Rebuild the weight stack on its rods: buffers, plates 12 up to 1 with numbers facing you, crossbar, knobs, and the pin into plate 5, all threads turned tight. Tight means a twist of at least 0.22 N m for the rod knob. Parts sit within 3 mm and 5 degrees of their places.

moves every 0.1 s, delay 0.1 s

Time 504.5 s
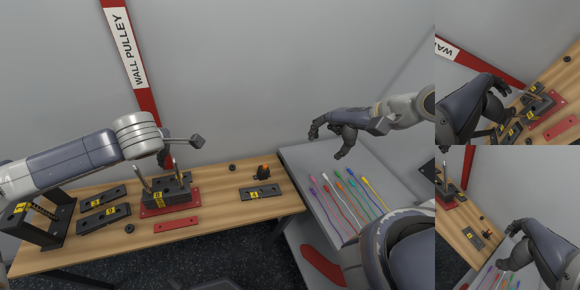C548 R572592332500600500454500589063t516507625i524586626m506586626r490540566l478539559e623565246 L460607334484599502509503400032t515477624i523429625m506429626r490460566l479461560e395571286 E488548

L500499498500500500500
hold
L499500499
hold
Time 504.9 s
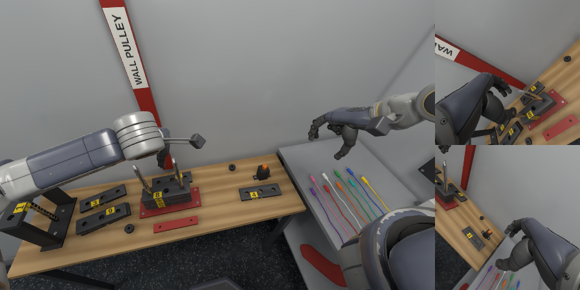C548 R572592332499600500454500589063t516507625i524586626m506586626r490540566l478539559e622565246 L460607334484599502509503400033t515478624i523429625m506429626r490460566l479461560e395571286 E488548

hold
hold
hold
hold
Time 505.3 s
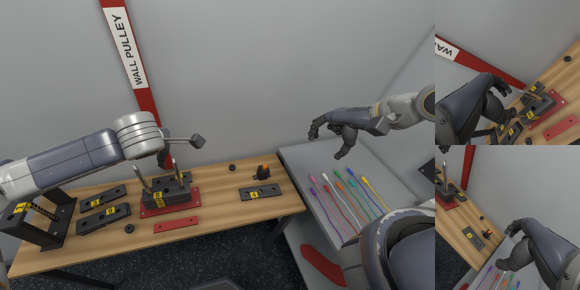C548 R572592332499600500454500589063t516507625i524586626m506586626r490540566l478539559e622565246 L460607334484599502509503400033t515478624i523429625m506429626r490460566l479461560e395571286 E488548

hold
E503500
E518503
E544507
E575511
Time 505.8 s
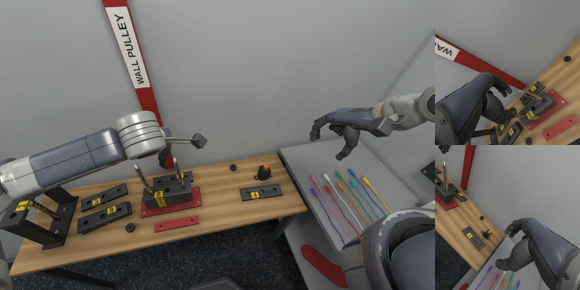C548 R576592329499600500458500591063t516507625i524586626m506586626r490540566l478539559e623565241 L464607336484599502505503400033t515478624i523429625m506429626r490460566l479461560e398571290 E490548

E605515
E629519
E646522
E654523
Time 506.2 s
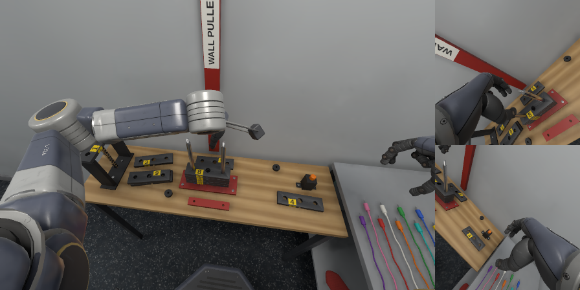C552 R612591285499600500503500600063t516507625i524586626m506586626r490540566l478539559e615563185 L515606341487599509459503409033t515478624i523429625m506429626r490460566l479461560e435570330 E517552

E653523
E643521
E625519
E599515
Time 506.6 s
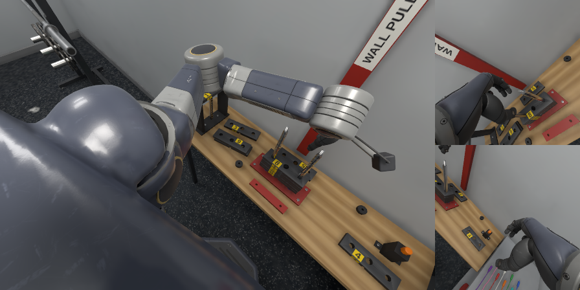C557 R623589215499600500558500582063t516507625i524586626m506586626r490540566l478539559e570562130 L574604315494599515416503447033t515478624i523429625m506429626r490460566l479461560e501568350 E550557

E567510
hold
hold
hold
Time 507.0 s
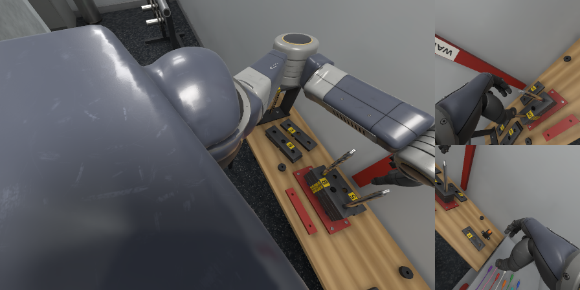C560 R610588173500600500583500556063t516507625i524586626m506586626r490540566l478539559e530561112 L598603285500599516402503479033t515478624i523429625m506429626r490460566l479461560e542567343 E571560

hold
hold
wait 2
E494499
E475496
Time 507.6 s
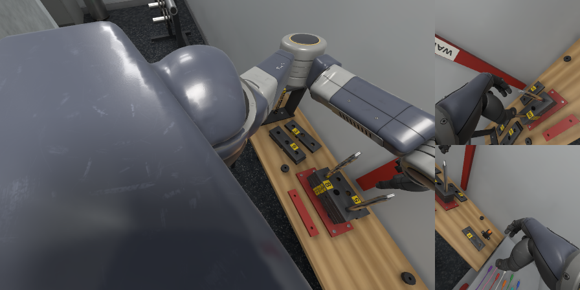C560 R609588172500600500583500555063t516507625i524586626m506586626r490540566l478539559e529561112 L599603283500599516402503480033t515478624i523429625m506429626r490460566l479461560e543567342 E571560

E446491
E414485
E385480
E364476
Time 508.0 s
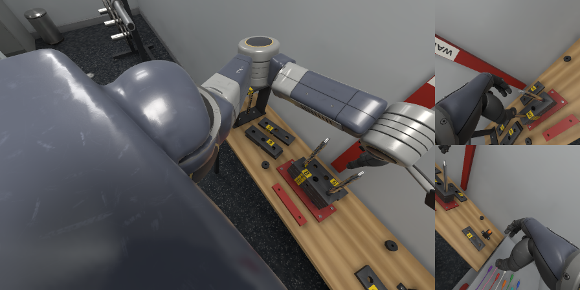C558 R621589200499600500567500574063t516507625i524586626m506586626r490540566l478539559e558562123 L583604306496599515410503457033t515478624i523429625m506429626r490460566l479461560e515568349 E557558

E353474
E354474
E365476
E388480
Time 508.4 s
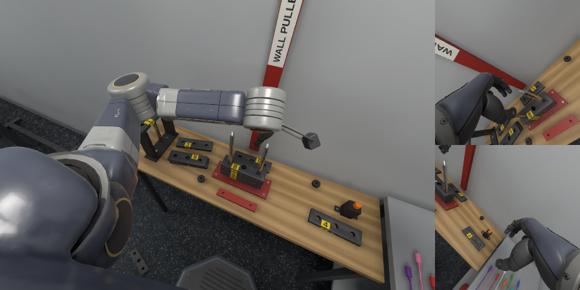C552 R616591277499600500510500599063t516507625i524586626m506586626r490540566l478539559e611564177 L523606340488599510453503412033t515478624i523429625m506429626r490460566l479461560e443570334 E521551

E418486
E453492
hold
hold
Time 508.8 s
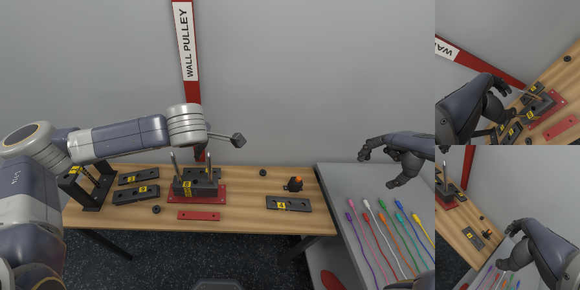C548 R593592314499600500475500597063t516507625i524586626m506586626r490540566l478539559e623565218 L484607341485599505486503401033t515478624i523429625m506429626r490460566l479461560e410571308 E500548

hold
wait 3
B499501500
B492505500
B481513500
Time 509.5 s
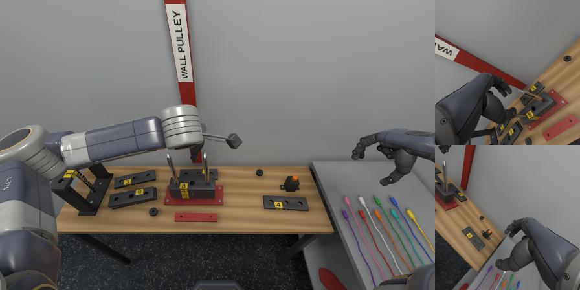C548 R592592314499600500474500597063t516507625i524586626m506586626r490540566l478539559e622565218 L483607340485599505487503401033t515478624i523429625m506429626r490460566l479461560e409571306 E500548

B469521500
B460527500
B455531500
B453532500
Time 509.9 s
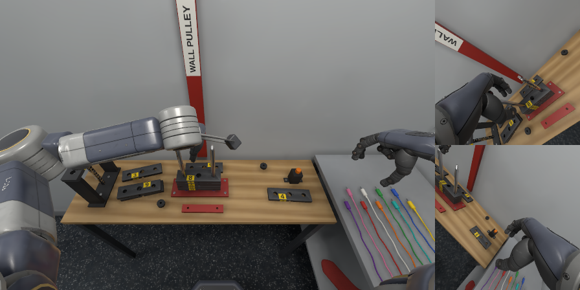C548 R591592313499600500474500597063t516507625i524586626m506586626r490540566l478539559e620565215 L482607339485599505487503401033t515478624i523429625m506429626r490460566l479461560e407571303 E500548

B455530500
B461526501
B470521501
B480513500
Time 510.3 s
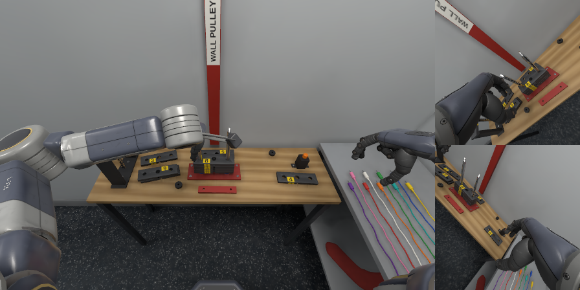C548 R592592315500600500474500597063t516507625i524586626m506586626r490540566l478539559e623565219 L483607341485599505487503401033t515478624i523429625m506429626r490460566l479461560e409571307 E500548

B492505500
hold
hold
hold
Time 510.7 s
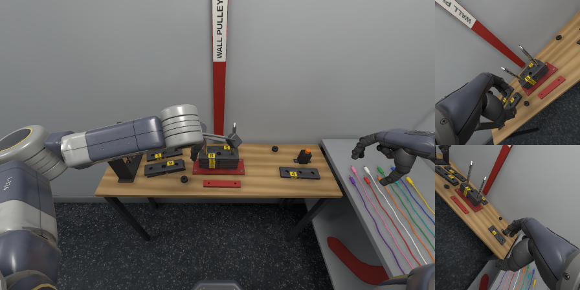C548 R592592315500600500474500597063t516507625i524586626m506586626r490540566l478539559e623565220 L483607341485599505487503401033t515478624i523429625m506429626r490460566l479461560e410571307 E500548

hold
hold
hold
hold
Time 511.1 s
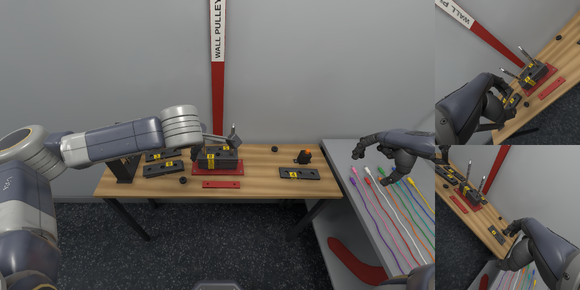C548 R592592314499600500474500597063t516507625i524586626m506586626r490540566l478539559e623565219 L483607340485599505487503401033t515478624i523429625m506429626r490460566l479461560e410571307 E500548

hold
R497506498500502500500e500512500 L494508497500496499500t500504500i500496500m500496500
R494512495500504500500e498521502 L487517492501490499500t500512500i500487500m500487500
R492515493500504500500e497526500 L481524488501486499500t500518500i500482500m500482500
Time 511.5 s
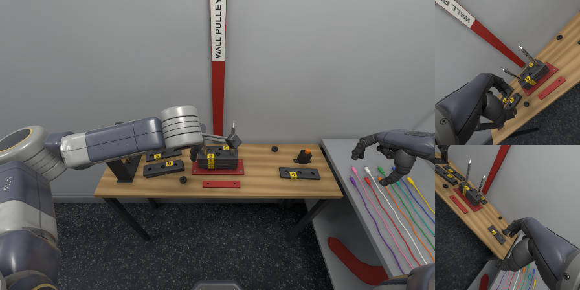C548 R591593314499600500475500597063t516507625i524586626m506586626r490540566l478539559e623567219 L482608340485599505490503401035t515479624i523428625m506428626r490460566l479461560e409572306 E500548

R492516493500505500500e496527500 L478529487501483498500
R492517493500505499500e494530502 L477532487501482498500
R493516494500505499500e493529501 L477532487501482498500
R493517494500505500500e491529501 L476533487501481498500
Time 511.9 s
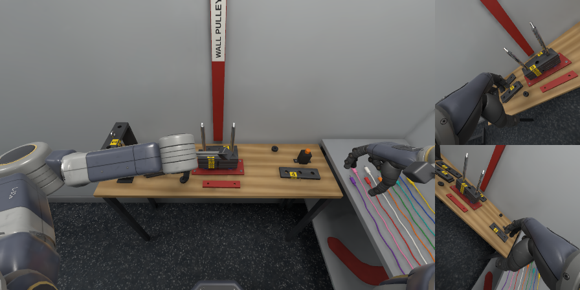C548 R589601312499600500483500598063t516507625i524586626m506586626r490540566l478539559e621579219 L474621335487599503514505401070t515496624i523410625m506411626r490460566l479461560e406580302 E500548

R492517494500505500500e489530501 L477533486500482498500
R492517494500505500500e487530502 L477532486500482498500
R493517494500505500500e485531501 L476532486501482499500
R493517494500505500500e483530501 L477532486501482499500
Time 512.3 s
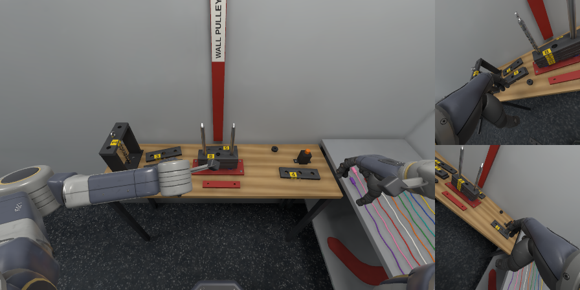C548 R586609310499600500491500600063t516507625i524586626m506586626r490540566l478539559e616593219 L464636329491600500541504409071t515496624i523410625m506410626r490460566l479461560e402590295 E500548

R493517494500505499500e482527500 L477532487501482498500
R493515494500505499500e477532503 L477532487501481498500
R494512494500504500500e472537508 L477531486500481498500
R496507496e480524507 L477530485500482499500
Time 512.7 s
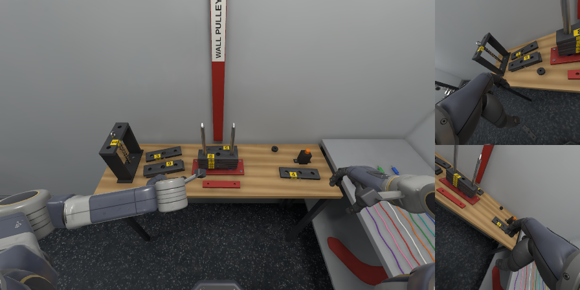C548 R583617307499600500499500600063t516507625i524586626m506586626r490540566l478539559e603611220 L453652323494600499568504427071t515496624i523410625m506410626r490460566l479461560e398601283 E500548

R498502498499501500500 L477528485501482499500
L477526485501482499500
L477525484501482499500
L477524483500482499500
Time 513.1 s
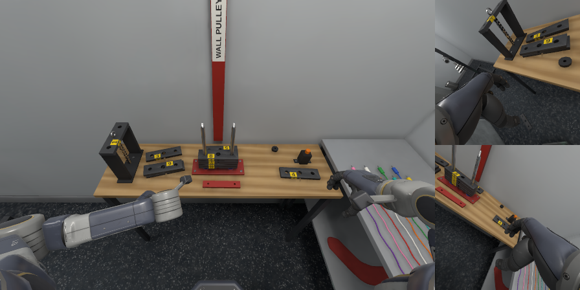C548 R582618307499600499501501600063t516507625i524586626m506586626r490540566l478539559e602613221 L444663318496600499584503446071t515496624i523410625m506410626r490460566l479461560e396606275 E500548

L477523483500482499500e496508478
L477522482501482499500e496506478
L476520482501482499500e496506477
L476519481500481499500e497506477
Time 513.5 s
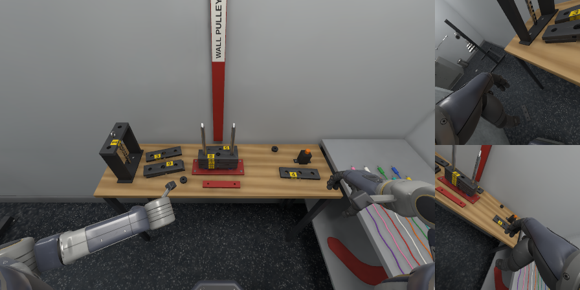C548 R582618307499600499501501600063t516507625i524586626m506586626r490540566l478539559e602613221 L433674310498600499596501471071t515496624i523410625m506410626r490460566l479461560e394610265 E500548

L476518481500481500500
L477517481500482500500
L477515480500482500500
L476514479500482500500
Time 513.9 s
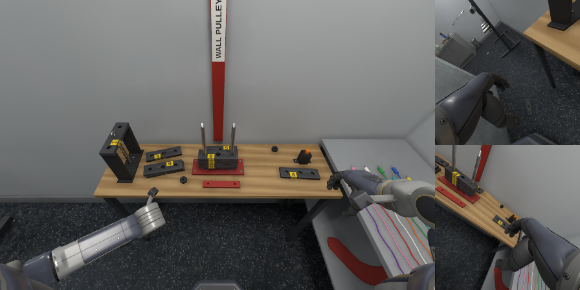C548 R582618307499600499501501600063t516507625i524586626m506586626r490540566l478539559e602613221 L422684301500600500600500503071t515496624i523410625m506410626r490460566l479461560e393613252 E500548

L476514480500482500500
L477513480500482500500
L477512479500482500500
L476511478500482500500e499499481
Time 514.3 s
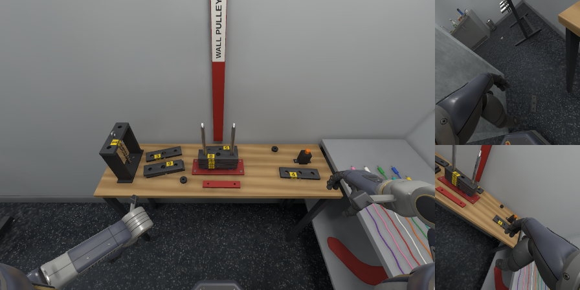C548 R582618307499600499501501600063t516507625i524586626m506586626r490540566l478539559e602613222 L412689294500600500596500528071t515496624i523410625m506410626r490460566l479461560e393614244 E500548

L476511478500481500500e499498482
L476511478500481500500
L476511479500482500500
L476510479500482500500
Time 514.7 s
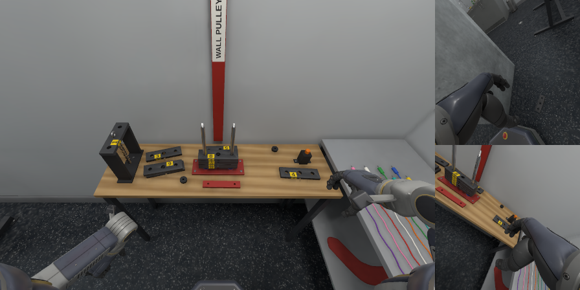C548 R582618307499600499501501600063t516507625i524586626m506586626r490540566l478539559e602613222 L400695283500600500582500557071t515496624i523410625m506410626r490460566l479461560e394614234 E500548

L476510479500482500500
L476511478500482500500
L477511478500482500500
L477510479500482500500
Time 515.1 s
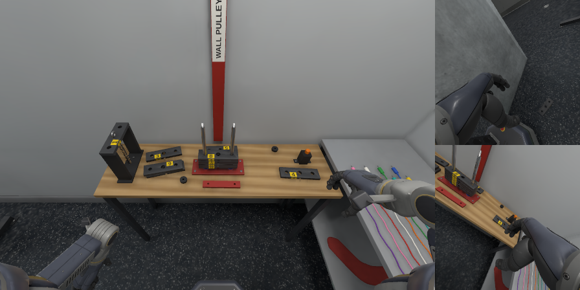C548 R582618307499600499501501600063t516507625i524586626m506586626r490540566l478539559e602613222 L389700274500600500563500577071t515496624i523410625m506410626r490460566l479461560e396614227 E500548

L477510479500482500500
L480509482500484500500e501500496
L485507486500488500500
L491503493500494501500
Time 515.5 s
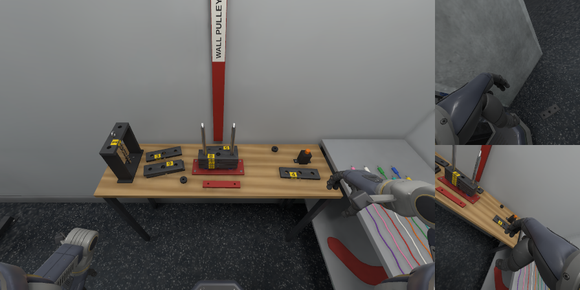C548 R582618307499600499501501600063t516507625i524586626m506586626r490540566l478539559e602613222 L381704266501600500543499590071t515496624i523410625m506410626r490460566l479461560e397615225 E500548

L497500497
hold
hold
hold
L500500500
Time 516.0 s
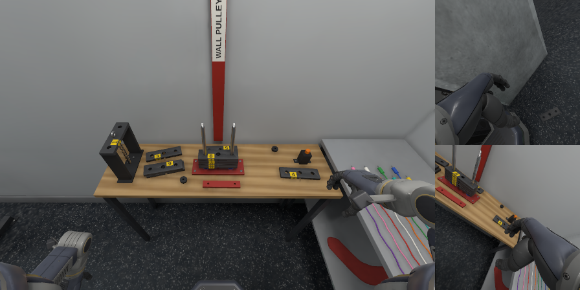C548 R582618307499600499501501600063t516507625i524586626m506586626r490540566l478539559e602613222 L378705264500600500539500592071t515496624i523410625m506410626r490460566l479461560e397615224 E500548

R500500500
R500500500501500500500
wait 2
R500500499
R500502499 L500501499
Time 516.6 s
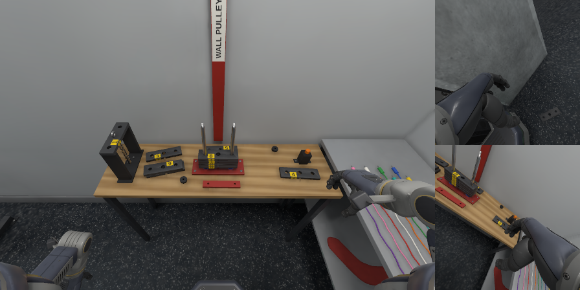C548 R582618307499600500501500600063t516507625i524586626m506586626r490540566l478539559e602613222 L379705264500600500539500592071t515496624i523410625m506410626r490460566l479461560e397615224 E500548

R501505499e500505501 L500504499e500505501
R501507499e502508502 L500508500e500509501
R500510499e502511502 L500511500e500512500
R500514499e501514501 L500513499e500514500
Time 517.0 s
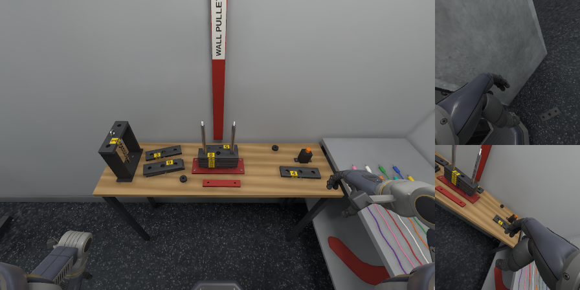C548 R582618307499600500501500600063t516507625i524586626m506586626r490540566l478539559e601613222 L378705264500600500539500592071t515496624i523410625m506410626r490460566l479461560e397614225 E500548

R500517499e500517501 L501516499e500517500
R500519499e500519500 L500519499e500519501
R500522499e498521499 L500522500e501521502
R500525499e495525499 L500525500e502523503
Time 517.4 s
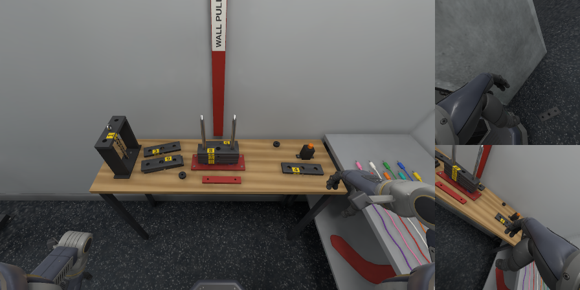C548 R582619307499600500501500600063t516507625i524586626m506586626r490540566l478539559e601614221 L379706264500600500539500592071t515496624i523410625m506410626r490460566l479461560e397615225 E500548

R501524499e494526500 L500525499e501523502
R500522499e497524501 L500522499e500522501
R500521499e498523501 L501521500e500521501
R500521499e500520500 L501520500e500521501
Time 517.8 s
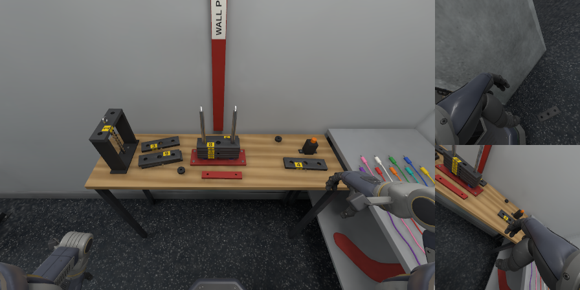C548 R582620307499600500501500600063t516507625i524586626m506586626r490540566l478539559e599614221 L378707264500600500539500592071t515496624i523410625m506410626r490460566l479461560e398614225 E500548

R501520500e503518500 L500520499e500521500
R501520499e502519500 L500520499e500521500
R500521499e501520500 L500520499e500521500
R500521499e499521500 L500521500e501522501
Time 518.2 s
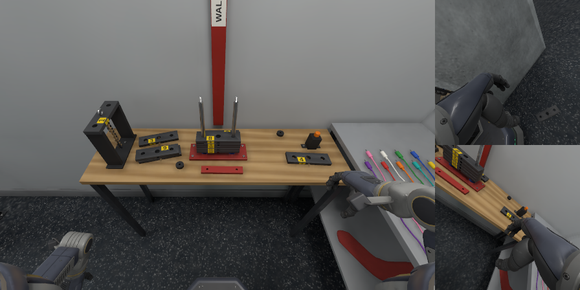C548 R582620307499600500501500600063t516507625i524586626m506586626r490540566l478539559e600614221 L379706264500600500539500592071t515496624i523410625m506410626r490460566l479461560e398614225 E500548

R500521499e497524501 L500521500e501522501
R500520499e501520500 L500520500e500521501
R500520499e501520500 L500521499e500521501
R500520499e502519500 L500520499e500521500
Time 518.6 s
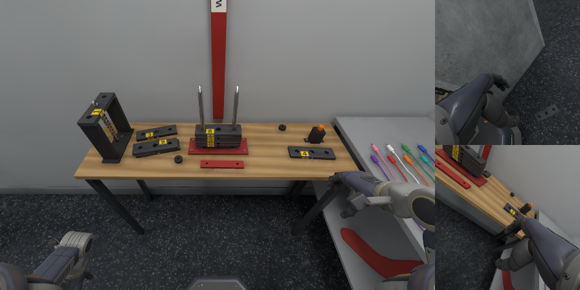C548 R582620307499600500501500600063t516507625i524586626m506586626r490540566l478539559e599615221 L378707264500600500539500592071t515496624i523410625m506410626r490460566l479461560e398615225 E500548

R500521499e500521500 L501521500e500521501
R500522499e496525501 L500522500e500522501
R500521500e500521500 L500521499e500521500
R501521500e499522501 L500521499e501521500
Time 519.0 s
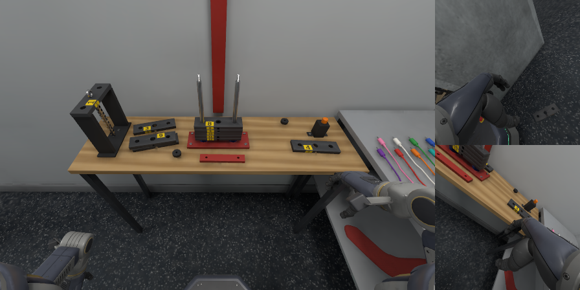C548 R582620307499600500501500600063t516507625i524586626m506586626r490540566l478539559e599615221 L379707264500600500539500592071t515496624i523410625m506410626r490460566l479461560e398615225 E500548

R501521499e499521500 L500520499e500521501
R500521499e499522500 L500521500e500521501
R500520499e502519499 L500520500e500521501
R500520499e501520500 L500520500e500521500
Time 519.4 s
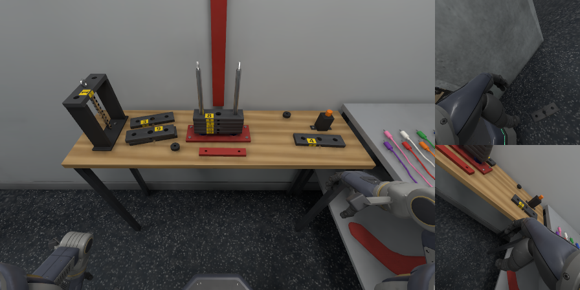C548 R582620307499600500501500600063t516507625i524586626m506586626r490540566l478539559e599615221 L379707264500600500539500592071t515496624i523410625m506410626r490460566l479461560e398615225 E500548

R500521499e498522501 L500521499e500521501
R500520499e501519500 L500520499e500521500
R500520499e503517499 L501520500e500521500
R500520499e503518499 L500520500e500521500
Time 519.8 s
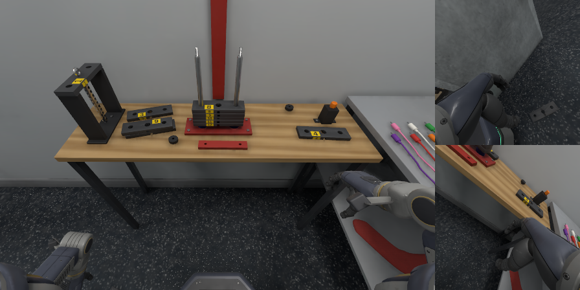C548 R582620307499600500501500600063t516507625i524586626m506586626r490540566l478539559e600615221 L379707264500600500539500592071t515496624i523410625m506410626r490460566l479461560e398615225 E500548

R500522500e498523501 L500521500e501522501
R500521500e499522501 L500521500e501521501
R500521499e498522501 L500521499e500521501
R501521499e499522500 L500521499e500521501
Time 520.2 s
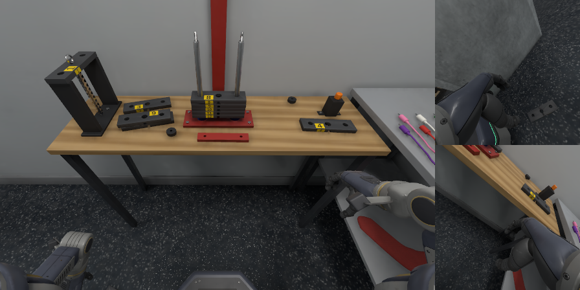C548 R582620307499600500501500600063t516507625i524586626m506586626r490540566l478539559e599615221 L379707264500600500539500592071t515496624i523410625m506410626r490460566l479461560e398615225 E500548

R501520499e502519499 L500520499e500521500
R500520499e503518499 L500520500e500521500
R500521500e501520500 L500521500e500521501
R500521500e500520500 L500520500e500521501
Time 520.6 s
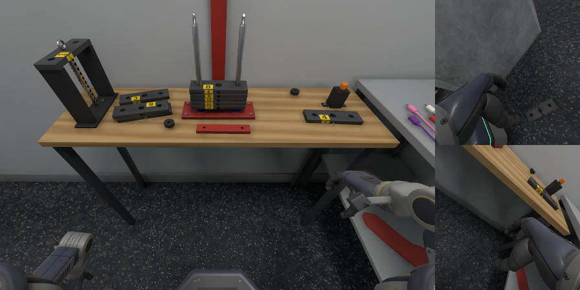C548 R582620307499600500501500600063t516507625i524586626m506586626r490540566l478539559e600615221 L378707264500600500539500592071t515496624i523410625m506410626r490460566l479461560e398615225 E500548

R500520499e502518499 L500519500e500521500
R500518499e504517501 L500518500e500520499
R500515499e505516503 L500515499e499519498
R500511499e504513502 L500512499e499514499
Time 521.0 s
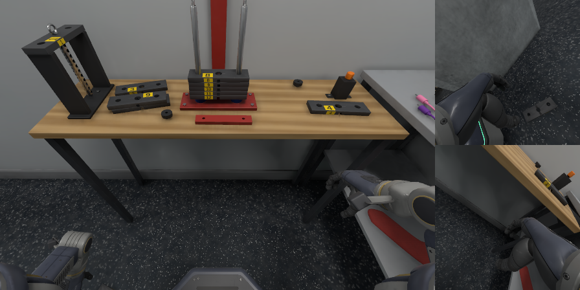C548 R582619307499600500501500600063t516507625i524586626m506586626r490540566l478539559e601613221 L379706265500600500539500592071t515496624i523410625m506410626r490460566l479461560e398614225 E500548

R500508499e501509501 L500509499e499509500
R500506500e500506500 L500505500e500505501
L500502500
hold
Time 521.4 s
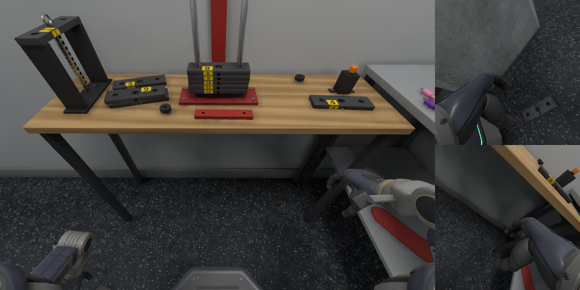C548 R582618307499600500501500600063t516507625i524586626m506586626r490540566l478539559e602613222 L379705264500600500539500592071t515496624i523410625m506410626r490460566l479461560e397614224 E500548

hold
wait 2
R500502499 L500503500
R500507499e500507500 L500507500e501507501
R500512499e501512501 L500511500e500513500
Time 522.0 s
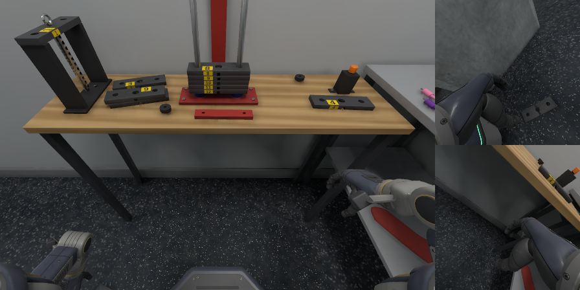C548 R582619307499600500501500600063t516507625i524586626m506586626r490540566l478539559e601614222 L378705264500600500539500592071t515496624i523410625m506410626r490460566l479461560e397615225 E500548

R500516499e501516501 L500515499e500517500
R500519500e500519500 L500520499e500519501
R500523500e497523499 L500524500e501522502
R501526499e492528500 L501526500e502523503
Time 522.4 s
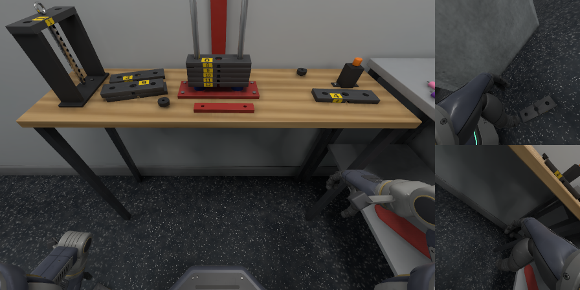C548 R582619307499600500501500600063t516507625i524586626m506586626r490540566l478539559e601615221 L379706264500600500539500592071t515496624i523410625m506410626r490460566l479461560e398616225 E500548

R501525499e493528501 L500524500e501523502
R500521500e501520500 L500521500e500522501
R500519500e503518500 L500520500e500521500
R500520499e500520500 L500520500e500521500
